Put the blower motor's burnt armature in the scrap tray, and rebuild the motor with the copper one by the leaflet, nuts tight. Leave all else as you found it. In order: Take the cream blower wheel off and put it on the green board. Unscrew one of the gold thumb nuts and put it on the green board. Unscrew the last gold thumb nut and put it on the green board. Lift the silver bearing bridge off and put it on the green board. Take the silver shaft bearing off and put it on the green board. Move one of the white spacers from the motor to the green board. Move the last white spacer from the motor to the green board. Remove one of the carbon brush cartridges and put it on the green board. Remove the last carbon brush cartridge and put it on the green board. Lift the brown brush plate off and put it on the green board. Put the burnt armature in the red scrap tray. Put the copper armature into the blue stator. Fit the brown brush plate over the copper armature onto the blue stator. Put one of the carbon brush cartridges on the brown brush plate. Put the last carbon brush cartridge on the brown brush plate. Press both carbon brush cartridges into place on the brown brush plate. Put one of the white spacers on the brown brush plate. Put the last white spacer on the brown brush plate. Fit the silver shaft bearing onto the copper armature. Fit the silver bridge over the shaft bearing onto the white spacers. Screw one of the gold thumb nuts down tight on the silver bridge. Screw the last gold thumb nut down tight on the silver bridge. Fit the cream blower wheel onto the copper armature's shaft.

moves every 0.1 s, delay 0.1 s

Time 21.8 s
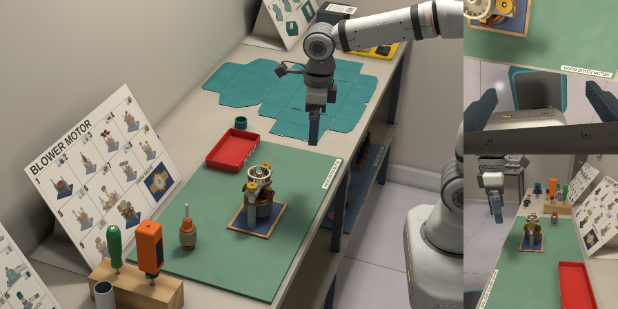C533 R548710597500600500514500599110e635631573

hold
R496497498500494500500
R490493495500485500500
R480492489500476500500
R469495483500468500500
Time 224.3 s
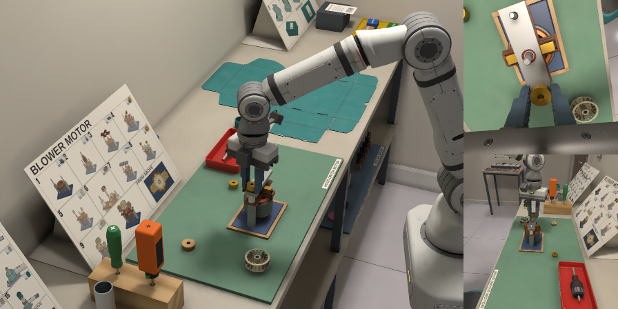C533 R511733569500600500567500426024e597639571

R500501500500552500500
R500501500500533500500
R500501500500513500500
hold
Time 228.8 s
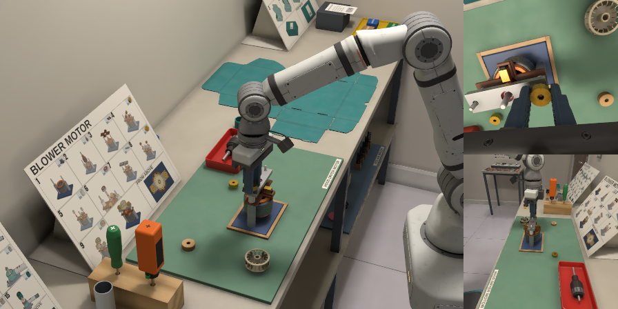C533 R511733569500600500441500420024e597639571

R500500500500558500500
R500500500500558500500
R500500500500558500500
R500500500500558500500
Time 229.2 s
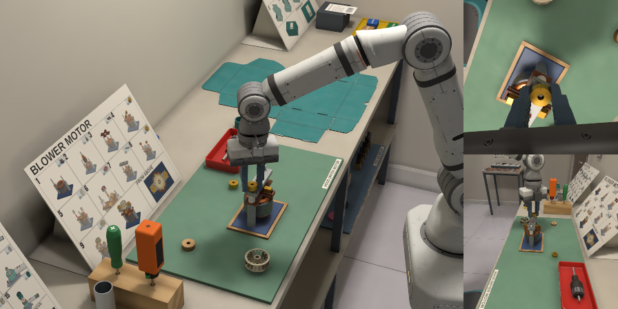C533 R511733569500600500400500493024e597639571

R500500500500558500500
R500500500500558500500
R500500500500558501500
R500500500500558501500
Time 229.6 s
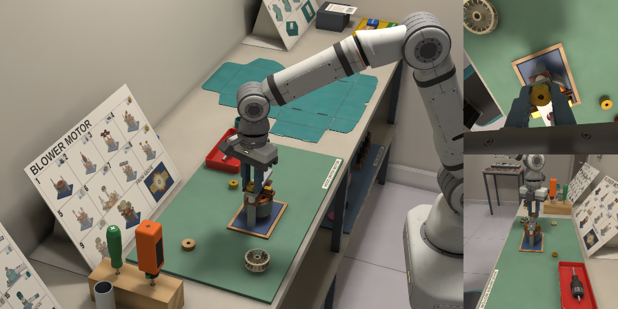C533 R510733569500600500430500572024e597639571

R500500500500558500500
R500500500500558500500
R500500500500558500500
R500500500500558500500
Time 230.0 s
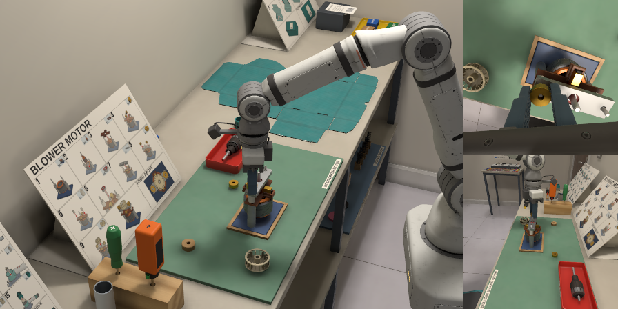C533 R510733569500600500520500598024e597639571

R500500500500559500500
R500500500500559500500
R500500500500558500500
R500500500500558500500
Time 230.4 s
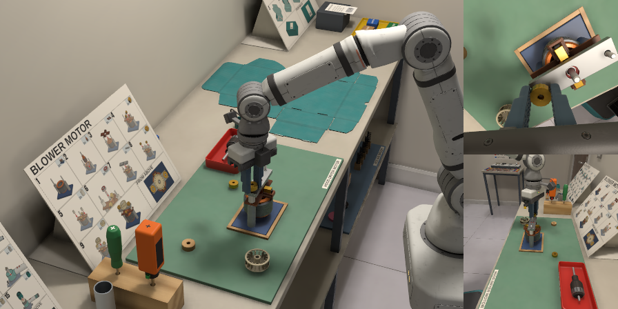C533 R510733569500600500583500556024e597639571

R500500500500558500500
R500500500500558500500
R500500500500558500500
R500500500500558500500
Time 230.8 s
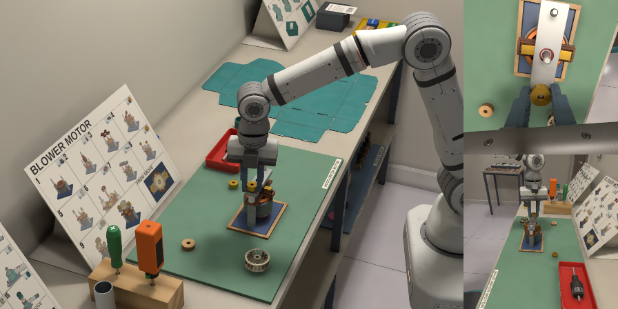C533 R511733569500600500593500463024e597639571

R500500500500558500500
R500500500500558500500
R500500500500554500500
R500500500500534500500
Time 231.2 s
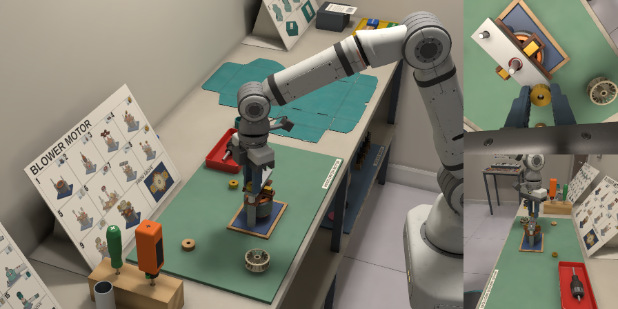C533 R511733569500600500534500406024e597639571

R500500500500512500500
R500500500500502500500
hold
R500500500500500500510
R500500500500500500508
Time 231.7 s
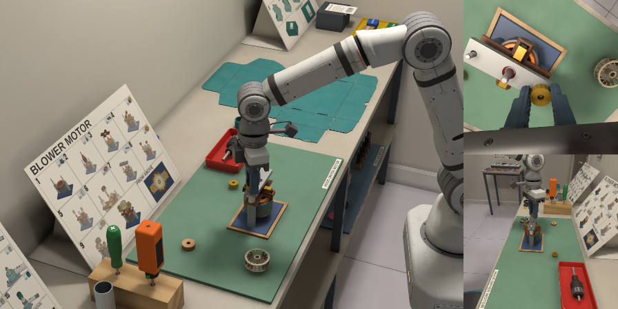C533 R511733569500600500523500403024e597639571

hold
hold
R500500500500496500500
R500500500500476500500
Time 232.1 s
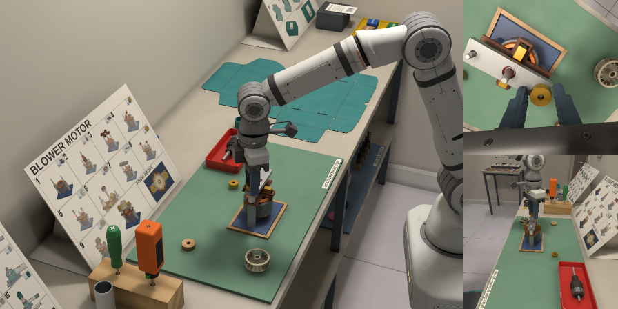C533 R511733569500600500523500403032e597639571

R500500500500454500500
R500500500500444500500
R500500500500442500500
R500499500500442500500
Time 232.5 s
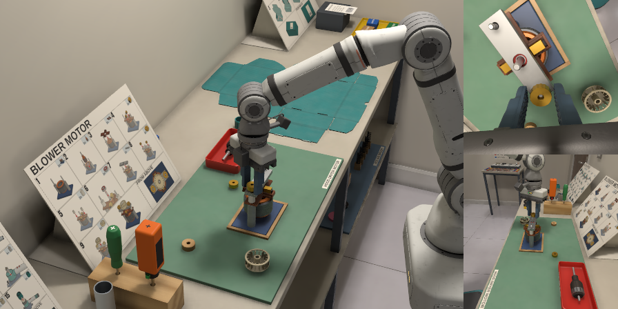C533 R511733569500600500579500439032e597639571

R500499500500442500500
R500500500500442500500
R500500500500442500500
R500500500500442500500
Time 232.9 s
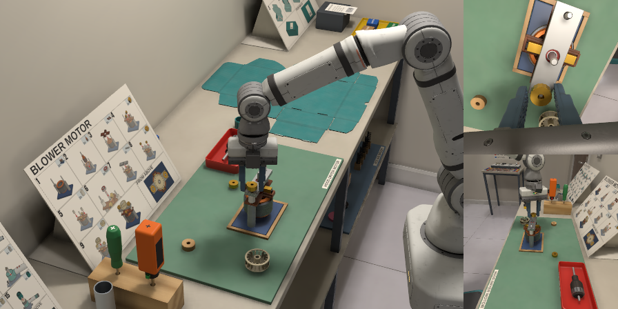C533 R510733569500600500599500510032e597639571

R500500500500442500500
R501500500500442500500
R501500500500442500500
R500499500500442500500
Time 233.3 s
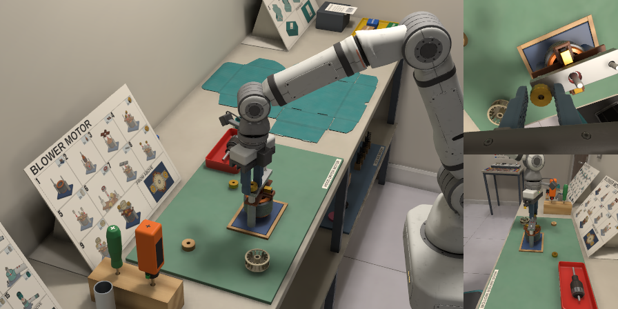C533 R511733569500600500556500583032e597639571

R500499500501442500500
R500500500501442500500
R500500500500442500500
R500500500500442500500
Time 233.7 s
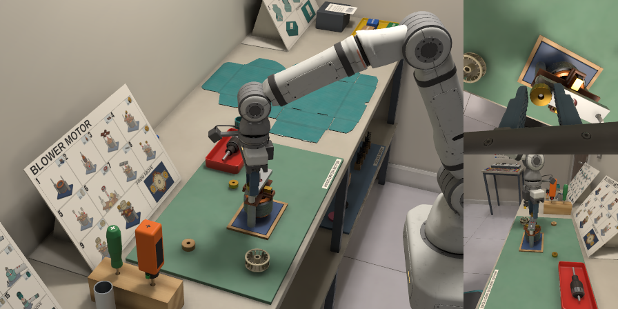C533 R511733569500600500473500596032e597639571

R500500500500442500500
R500499500500442500500
R500500500500442500500
R500500500501442500500
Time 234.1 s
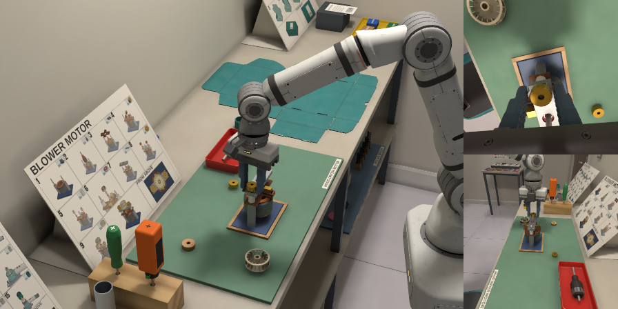C533 R511733569500600500409500542032e597639571

R500500500501442500500
R500500500500442500500
R500500500500442500500
R500500500500442500500
